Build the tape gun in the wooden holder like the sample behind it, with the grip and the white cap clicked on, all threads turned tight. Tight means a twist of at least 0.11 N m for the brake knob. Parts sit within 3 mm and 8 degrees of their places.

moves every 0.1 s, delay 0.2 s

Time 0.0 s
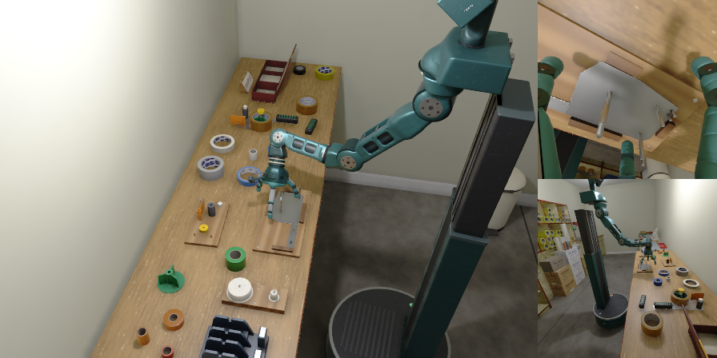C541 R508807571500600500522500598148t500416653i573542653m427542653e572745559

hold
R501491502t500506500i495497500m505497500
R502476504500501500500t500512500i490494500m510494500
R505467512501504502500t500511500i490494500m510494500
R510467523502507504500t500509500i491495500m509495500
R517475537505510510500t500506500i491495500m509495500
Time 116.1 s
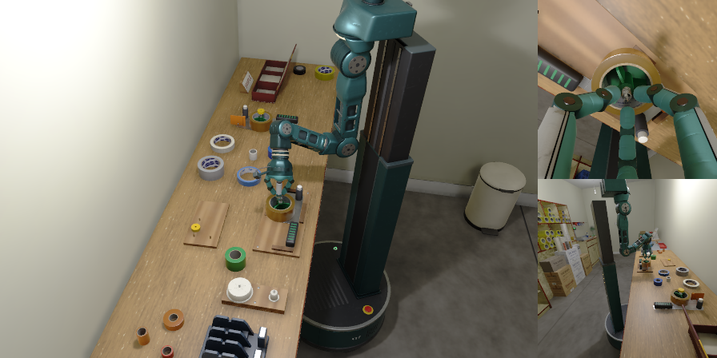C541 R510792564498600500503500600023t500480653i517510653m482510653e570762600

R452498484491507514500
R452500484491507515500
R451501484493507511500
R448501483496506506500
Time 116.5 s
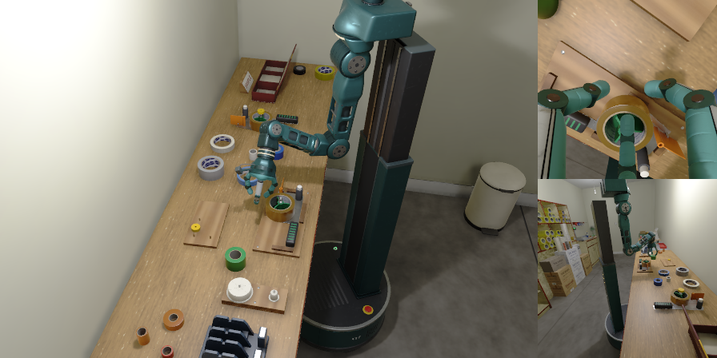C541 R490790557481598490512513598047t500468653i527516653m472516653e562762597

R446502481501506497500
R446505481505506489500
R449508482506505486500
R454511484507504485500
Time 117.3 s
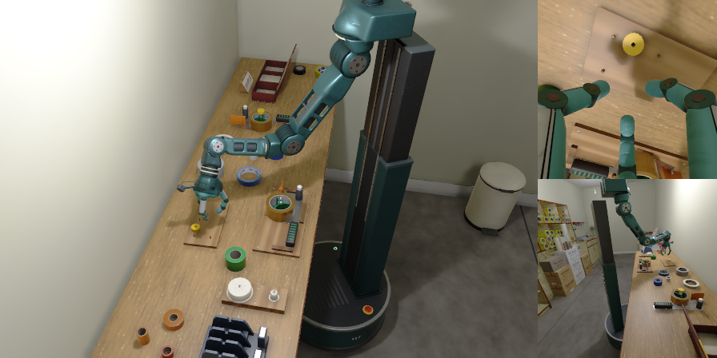C541 R447799543499600499530501595048t500468653i528516653m472516653e515743581

R496521499500500501500
R500509500
R500502500
hold
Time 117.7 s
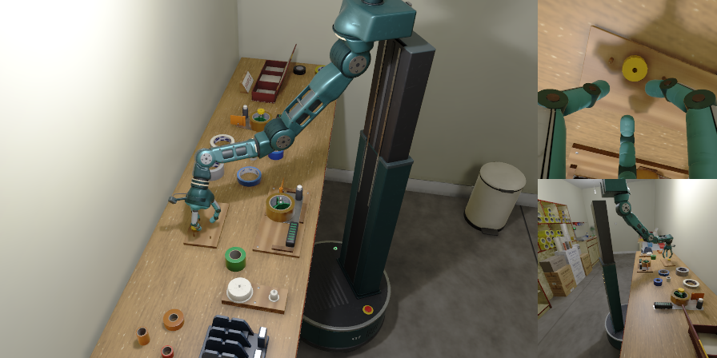C541 R444807542501600500530499595048t500468653i528516653m472516653e511739579

R500500500
hold
R499497500500503500500
R497491500499507501500
R495490501498512503500
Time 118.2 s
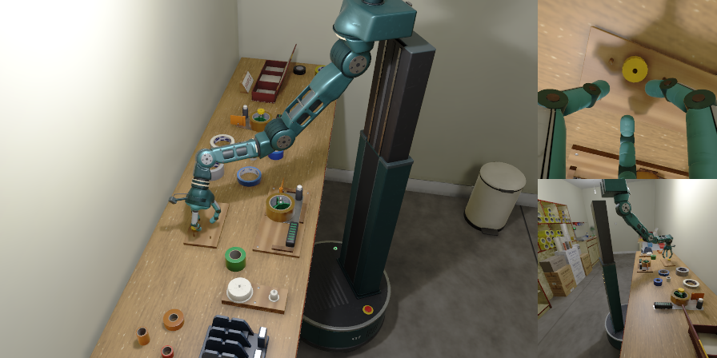C541 R444807542500600500530500595048t500468653i528516653m472516653e511739580

R494494502498515505500
R493497501498517504500
R492499501499518501500
R491501501500518498500
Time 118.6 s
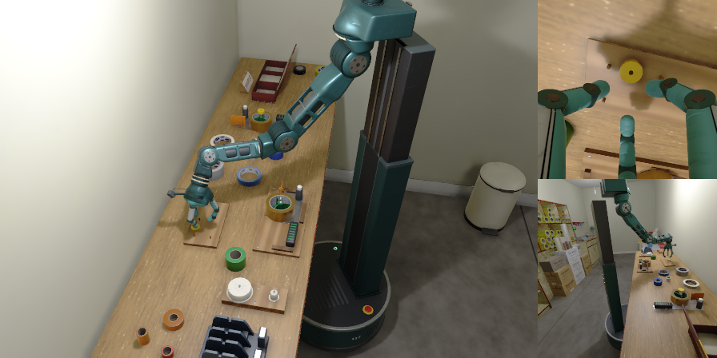C541 R442804542496600498545504589048t500468653i528516653m472516653e514742580

R491502500501517496500
R493505500502514496500
R496509501501510497500
R498508501500505499500
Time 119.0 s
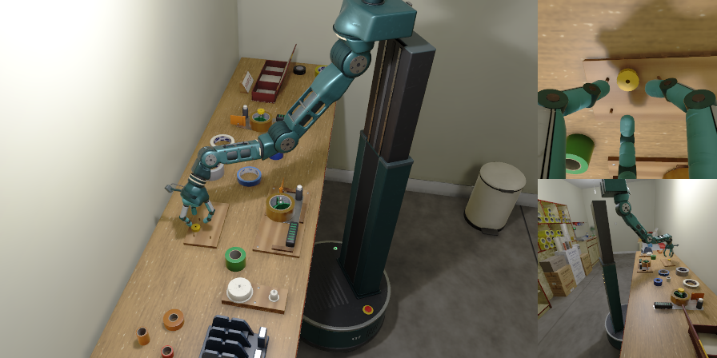C541 R438804542497600499567503574048t500468653i528516653m472516653e513741579

R499503500500502500500
R500500500
hold
hold
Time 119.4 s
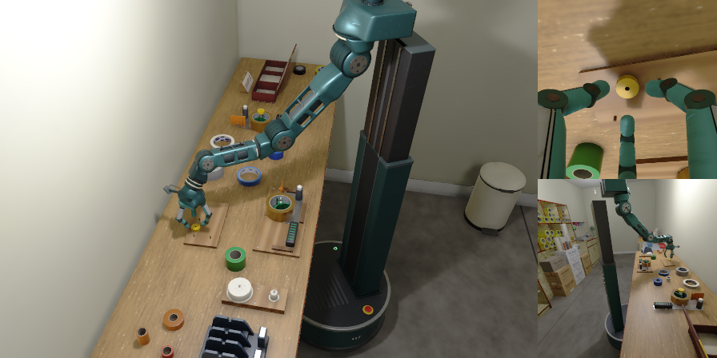C541 R437807543500600500574500567048t500468653i528516653m472516653e511738577

R500507500
R499517500
R499520500
R500518501
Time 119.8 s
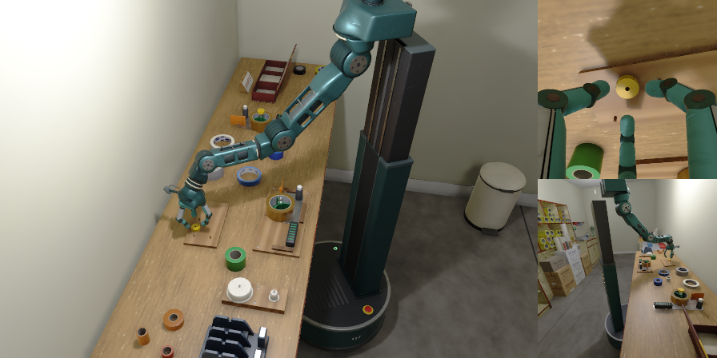C541 R437808543500600500574500567048t500468653i528516653m472516653e511738577

R500511500
hold
R500500500
hold
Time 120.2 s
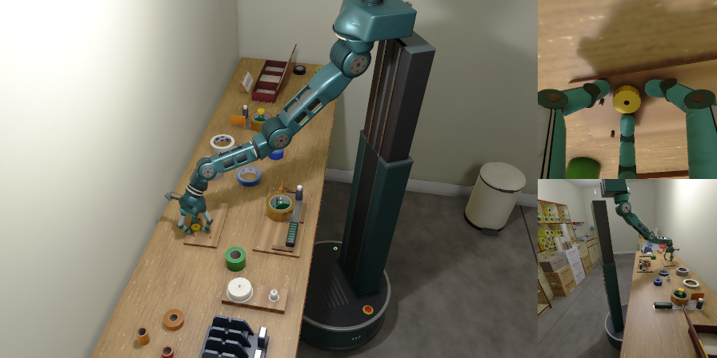C541 R437815543500600500574500567048t500468653i528516653m472516653e508735576

Rt500501500i499499500m501500500
Rt500507500i494497500m506497500
Rt500512500i489494500m510494500
Rt500506500i495497500m505497500
Rt500505498i494496498m506496498
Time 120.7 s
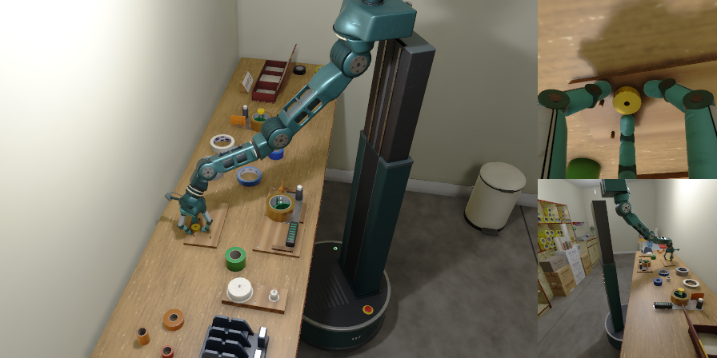C541 R437815543500600500574500567037t500474653i523514653m476514653e508736577

Rt500503500i497498500m502499500
Rt500502499i497499499m502499499
Rt500505499i494496498m506497498
Rt500508497i490494495m511494495
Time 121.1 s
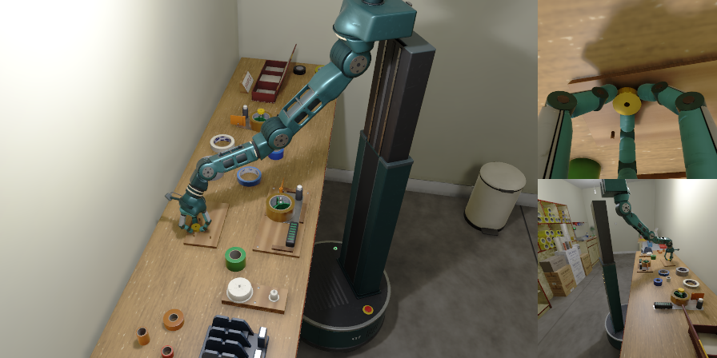C541 R437815543500600500574500567028t500478652i519511653m480512652e508736577

R500492500t500509497i489494495m511494495
R500480500
R501468500
R501458500
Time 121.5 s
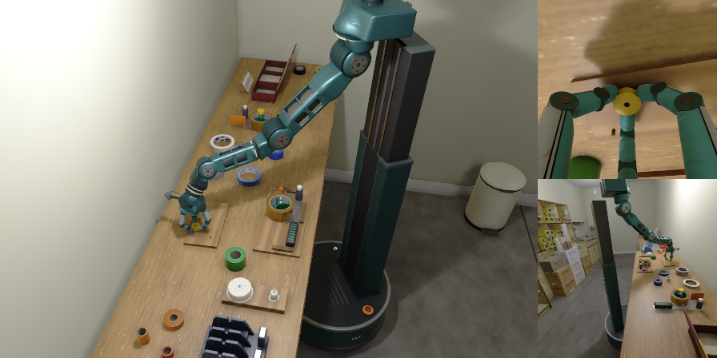C541 R437811543500600500574500567026t500479652i518510652m481511652e510737577

R502455500500500502500
R504457501499500504500
R506468501497500506500
R506480501495500510500
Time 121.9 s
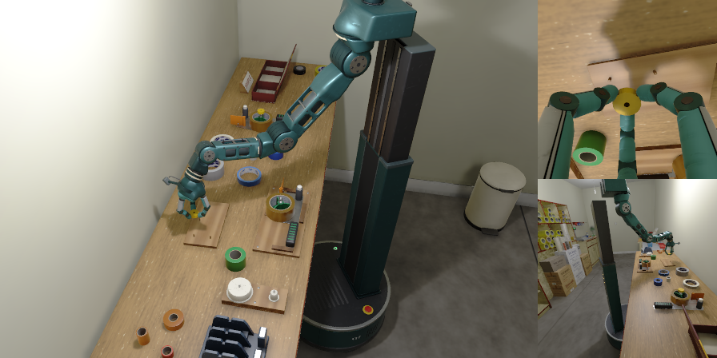C541 R438793543496600499574503567026t500479652i518510652m481511652e514742579

R506491501494499512500
R507497502494499514500
R507501502495500512500
R507502501496500509500
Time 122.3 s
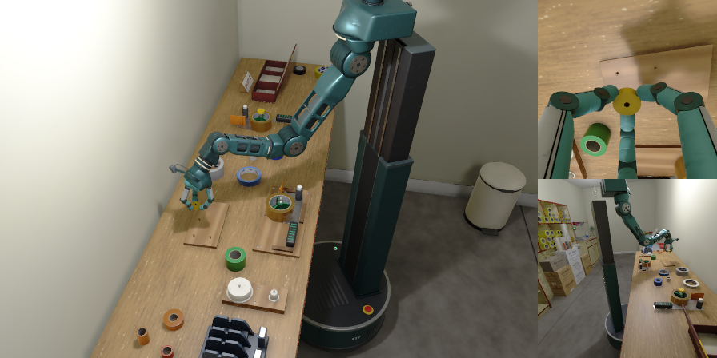C541 R440787543479597491571522567026t500479652i518510652m481511652e525750583

R505502500498500506500
hold
hold
hold
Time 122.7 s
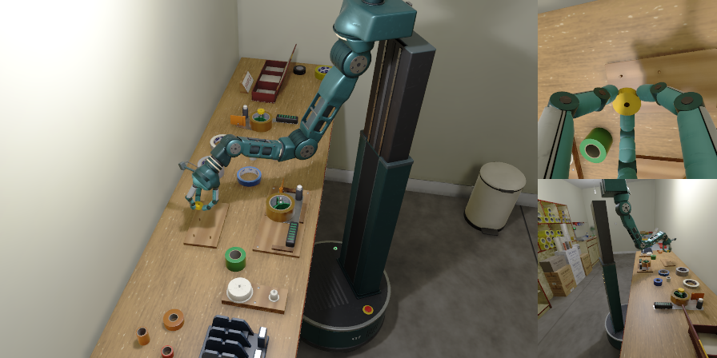C541 R442788543470595487569531566026t500479652i518510652m481511652e531753585

B497500500
B488500500
B476500501
B464500502
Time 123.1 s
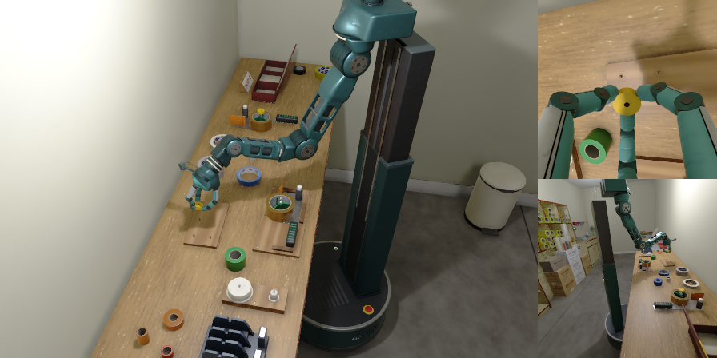C541 R443788544470595488569530566026t500479652i518510652m481511652e533753586

B454500503
B446500502
B441500502
B437500502
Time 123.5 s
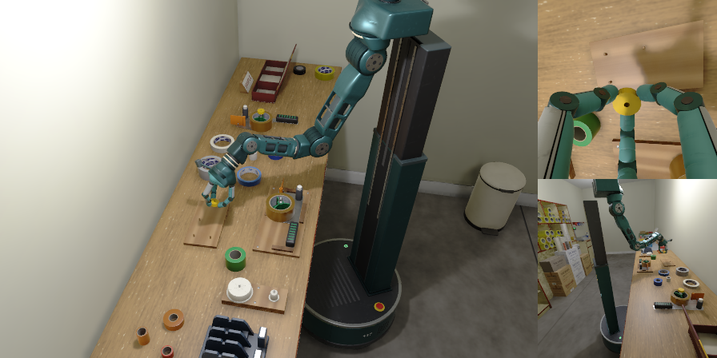C541 R458788549470595488569530566026t500479652i518510652m481511652e545753589

B435499502
B435499501
B438500499
B443500498
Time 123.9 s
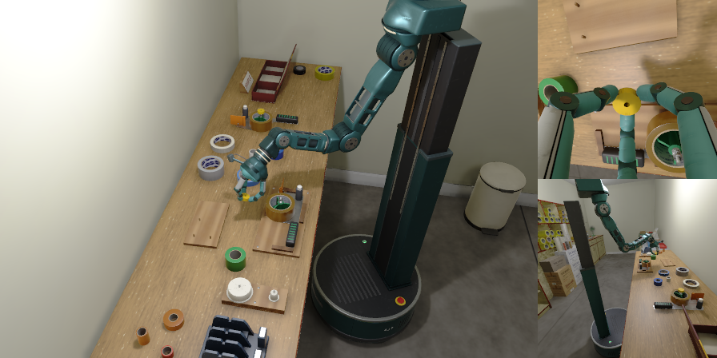C541 R485788556470595487569530566026t500479652i518510652m481511652e571753597

B451500500
B460500500
B470500500
B482500500
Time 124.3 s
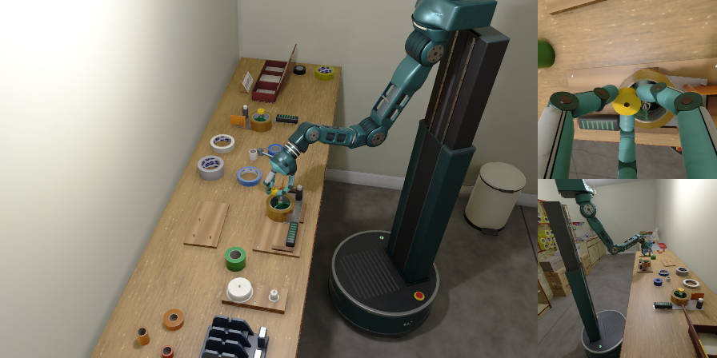C541 R509787564470594487569531566026t500479652i518510652m481511652e595753605

hold
hold
hold
hold
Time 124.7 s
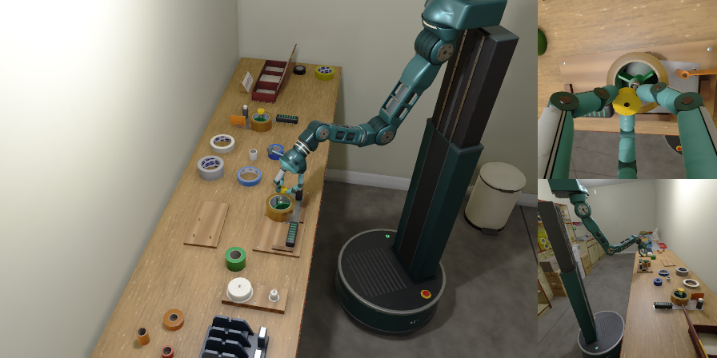C541 R515787565470594487568531566026t500479652i518510652m481511652e604753607

Rt500508496i490495495
Ri490495495
Ri490496495
Ri490496496
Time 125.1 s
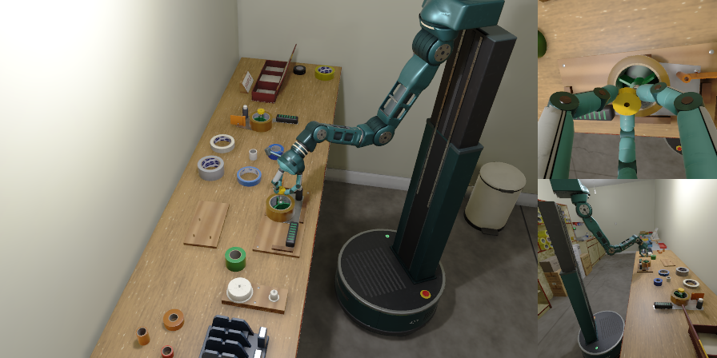C541 R514788565470595487569531566026t500480652i518510652m481511652e603753607

Ri490496496
Ri490496496
R500499500501498500500i489496496
R501498500502492501500i489496496m510495496
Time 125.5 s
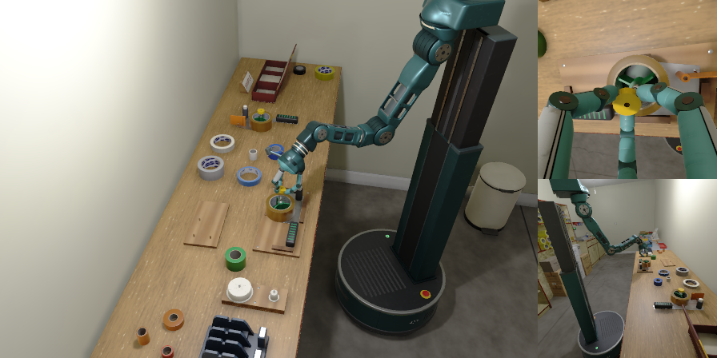C541 R514788565470595487569530566026t500480652i518511652m481511652e603753607

R500498500504486501500i489496496
R499499500507478502500i489496496
R499499501509473502500i489496495
R499500501510470501500i489496495
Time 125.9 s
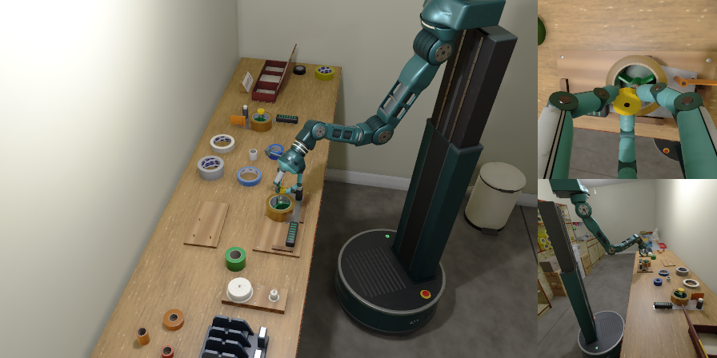C541 R514787565471595488557528577026t500480652i518510652m481511652e602753607

R499499500510469499500i489496495
R498500500510471494500i490496495
R498501499511473489500i490496495
R497502499511475486500i490496495
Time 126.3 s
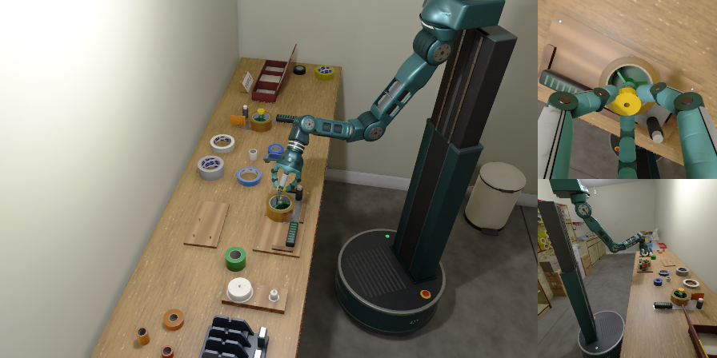C541 R514788565478597491513512598026t500480652i518510652m481511652e591746606

R498504499509478485500i489496496
R499508500506483490500i489496496
R501510500503488495500i489496496
R501508501501494498500i489496496
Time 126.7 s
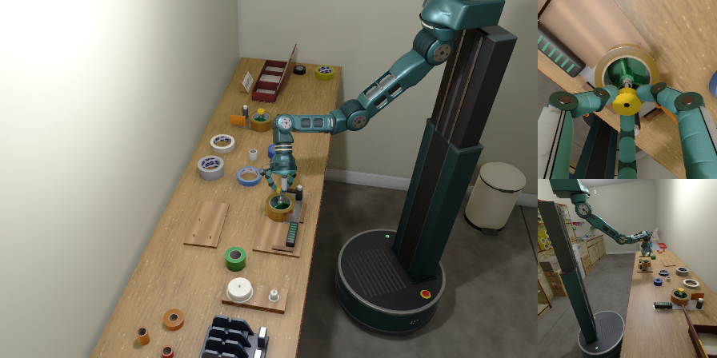C541 R513789565497600499484500599026t500480652i518510652m481511652e577734602

R501504500i489496495
Ri489496495
R500501500i489496495
Ri489496495
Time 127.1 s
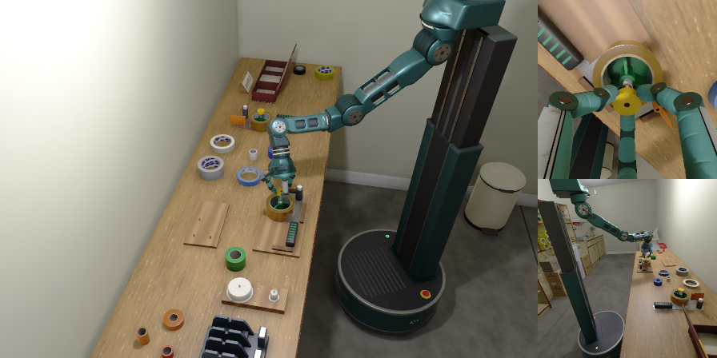C541 R514792565500600501475499597026t500480652i518510652m481511652e572727601

Ri489497495
R500500500i489497495
R499502500501499500500i489497496
R499504499502499499500i489497496
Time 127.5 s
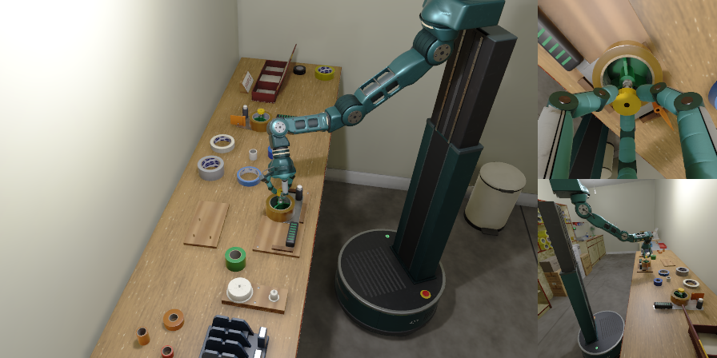C541 R513792565500600501476499597026t500480652i518510652m481511652e572728601

R499505499502500499500i489497496
R499506500i489497495
R499506500i489497495
R500505500i489497495
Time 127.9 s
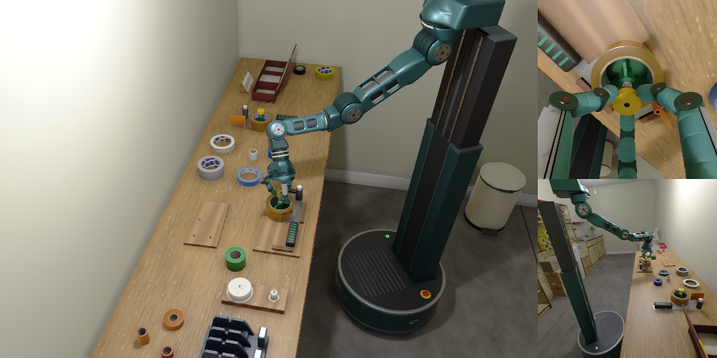C541 R513794565501600503475497597026t500480652i518510652m481511652e570725600

Ri489497496
Ri489497496
R500501500i489497496
Ri489497496
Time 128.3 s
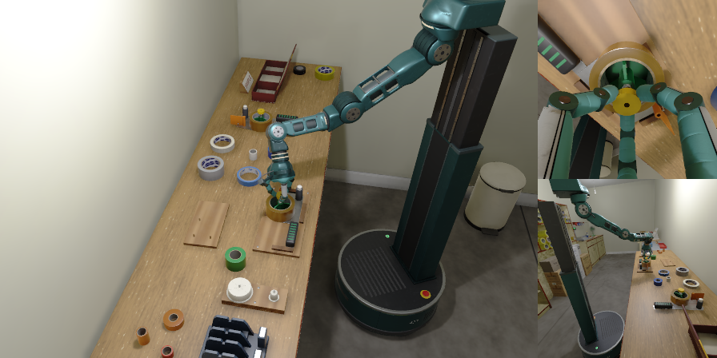C541 R513796565501600503475497597026t500480652i518510652m481511652e570724600

Ri489497495m511495495
R500500501500504500500i489497495
R499500501500519500500i489497495
R499500501500534500500i489497496
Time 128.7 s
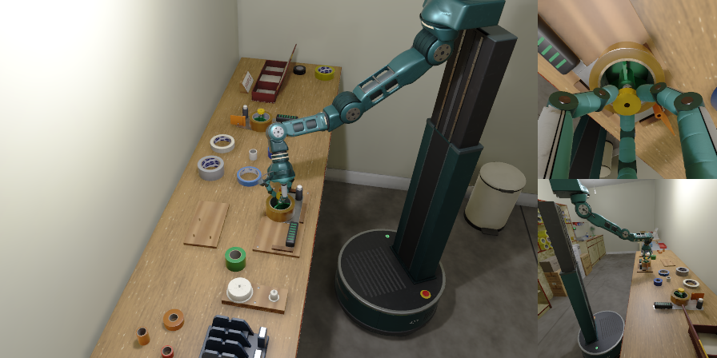C541 R513796565501600503476497597026t500480652i518510652m481511652e570724599

R500500501500541501500i490497496m511494495
R500500501500542501500i490497496m511494495
R500500501500542500500i489497496m511494495
R500500501500542500500i489497496m511494495
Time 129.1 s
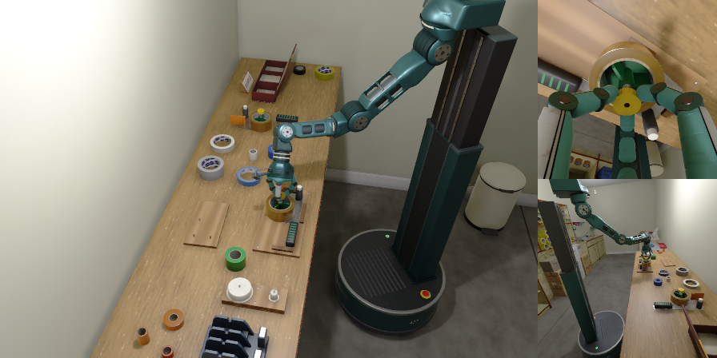C541 R513796565502600502525497597026t500480652i518510652m481511652e578734601

R500500501501542500500i489497496m511494495
R500500501501538500500i489497496m511494495
R500500501500523501500i489497496
Ri489497496m511494495
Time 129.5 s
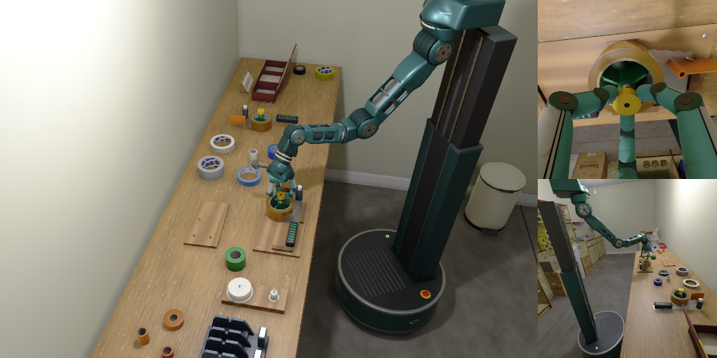C541 R513796566503600501577497564026t500480652i518510652m481511652e586741601

Ri489497496
Ri489498496
Rt500505498i492498497m508496497
Rt500501499i498499499m502499499
Rt500499500i501500500m499500500
R499500500500500499500t500499500i501501500m499501500
R500500500500495499500t500498500i502501500m499501500
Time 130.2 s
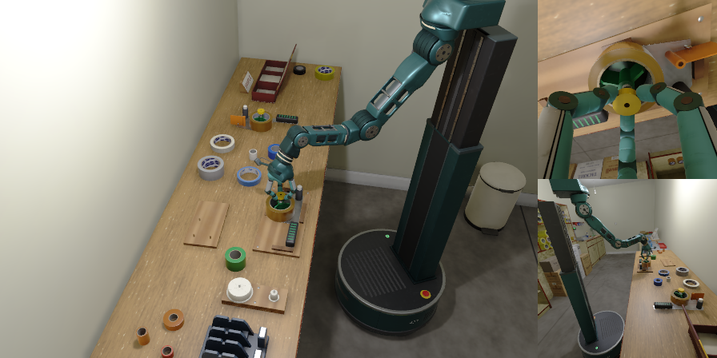C541 R513796566502600500584498554027t500479652i518511652m480512652e588743600

R500500500502474498500t500497500i502501500m498501500
R501500499505454496500t500494500i505503500m496503500
R500500498507445495500t500494500i505503500
R500500497510443496500
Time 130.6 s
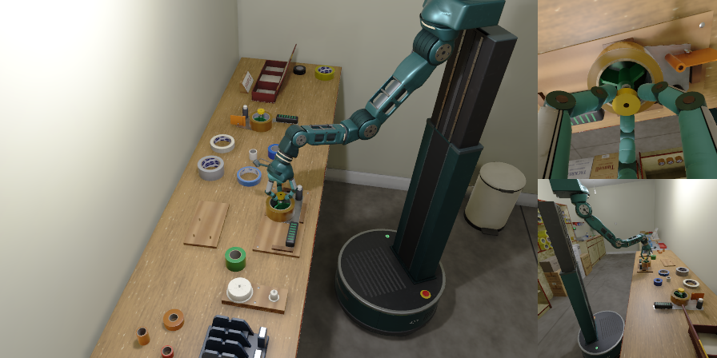C541 R513796566504600503575495566031t500476652i520512652m478512652e586741600

R501499497511443499500
R502499497510443501500
R502499499507443501500
R501499501503443501500t500500501
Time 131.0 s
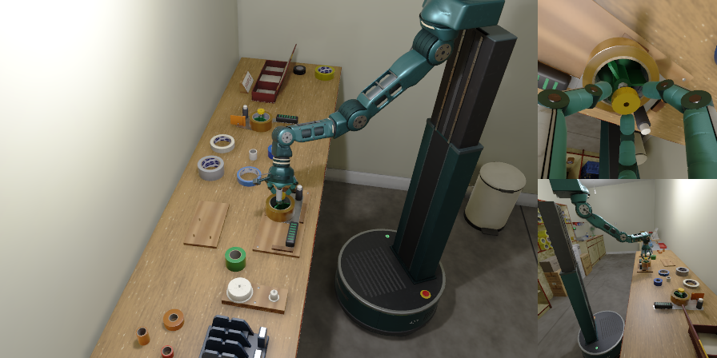C541 R513796565498598521490479597042t500471652i525514652m474515653e573726594

R501499501501443501500
R501500502500443500500
R501500502500443500500
R500499502500443500500
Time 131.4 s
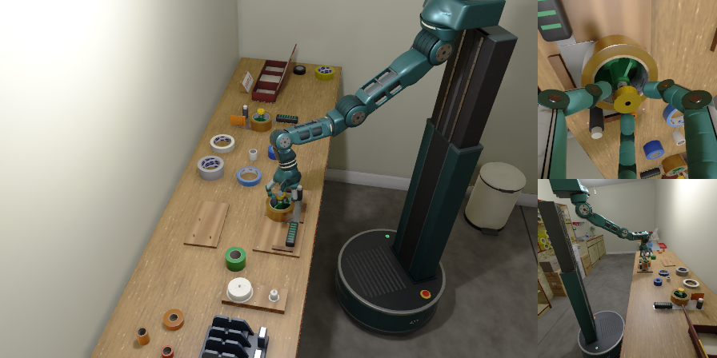C541 R514796565480596517428474564042t500470653i525514652m474515653e572723592

R500500501500443500500
R500499501500443499500
R500500501501443499500
R499500501500443500500
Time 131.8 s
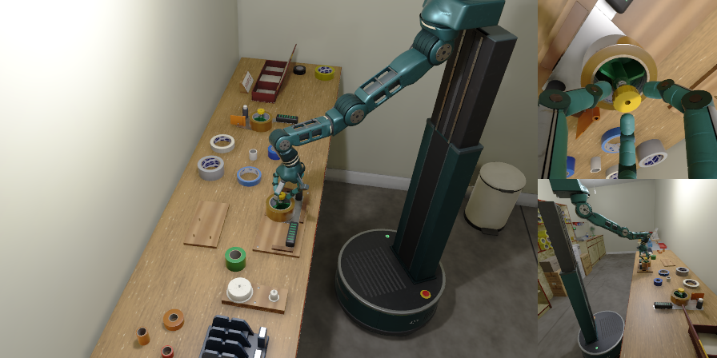C541 R513796566474596496404474487042t500471653i525514652m474515653e571721591

R499500501500443500500
R499500501500444500500
R499499499500443500500
R499500499500443500500
